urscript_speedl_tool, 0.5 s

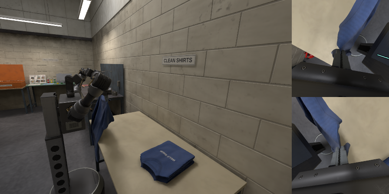R -360 335 1200, -1 95 31, 99 -4 15, 3. L -508 336 1464, 25 95 -16, -67 5 -74, 4. Base. Camera 722, 0 24 97, 100 -2 0

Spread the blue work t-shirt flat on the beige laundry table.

speedl(in_tool([-0.001, 0.000, 0.001, 0.00, 0.00, 0.00]), a=5) # right
rq_move(243) # right
speedl(in_tool([0.000, 0.000, 0.000, 0.00, 0.00, 0.00]), a=5) # left
rq_move(241) # left
set_base([0.225, 0.000, -0.001])
